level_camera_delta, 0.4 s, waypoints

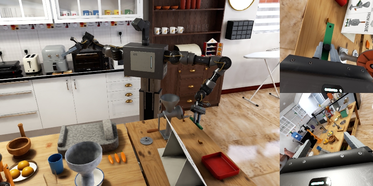R -584 372 1622, -55 21 -81, -70 41 58, 110. L 414 834 1331, -22 73 -65, -85 -47 -24, 23. Base. Camera 926, 0 41 91, 100 1 0

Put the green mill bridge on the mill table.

R500500500 L517521497510500466477 B500500500
